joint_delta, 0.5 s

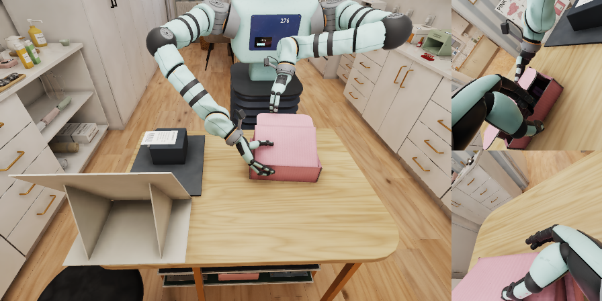R joints 82 51 -109 90 73 10 119, 537 -61 86, -8 96 -25, 83 -8 -56, 77, tips 11 -4 104, 18 86 105, 3 85 105. L joints 94 34 -90 132 74 -101 136, 345 -23 151, 3 -1 -100, -94 35 -3, 32, tips 13 -17 104, 18 -61 105, 4 -62 105. Torso joints 278. Base. Camera 1079 -216 565, -77 2 -64, 3 100 0

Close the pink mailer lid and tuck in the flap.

R513501481506490510517497t496503500i500500500m500500500 L487492493488480504497499t500500500i500500500m500501500 B500500500
